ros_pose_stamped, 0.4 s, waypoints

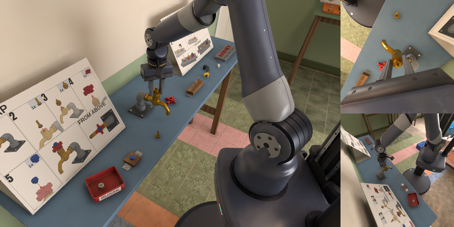R 369 -359 129, 0 0 -100, 92 38 0, 30. Camera 352 394 686, -4 -75 -66, -100 1 6
pose: {position: {x: 0.3692, y: -0.3591, z: 0.1286}, orientation: {x: 0.556, y: 0.831, z: 0.000, w: 0.001}}
gripper: {position: 0.0299}

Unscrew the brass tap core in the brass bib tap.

pose: {position: {x: 0.3692, y: -0.3585, z: 0.1311}, orientation: {x: 0.556, y: 0.831, z: 0.002, w: 0.003}}
gripper: {position: 0.0449}
